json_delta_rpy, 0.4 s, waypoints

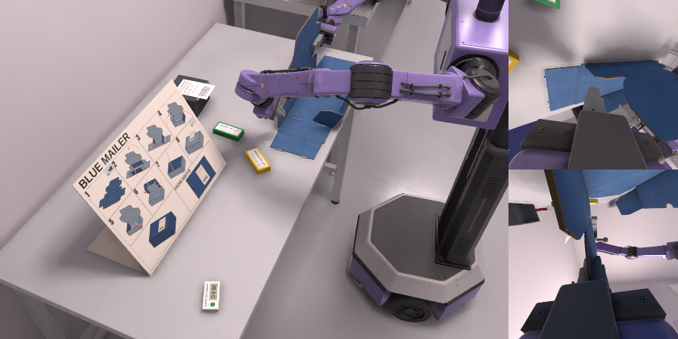R 523 -139 140, 15 99 1, -99 15 -8, 7. L 560 175 95, -27 -53 -80, -8 -82 57, 0. Base. Camera 326 1332 1060, 18 -67 -72, -97 -26 0

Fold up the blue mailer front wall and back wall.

{"right": {"position": {"x": -1.0, "y": 0.4, "z": 0.1}, "rotation": {"roll": -0.3, "pitch": -0.5, "yaw": 0.2}, "grip": 0.00}, "left": {"position": {"x": 47.6, "y": -6.6, "z": -32.9}, "rotation": {"roll": -9.9, "pitch": -8.0, "yaw": 3.2}}, "base": {"forward": -0.1, "left": 0.0, "turn_left": 0.1}}
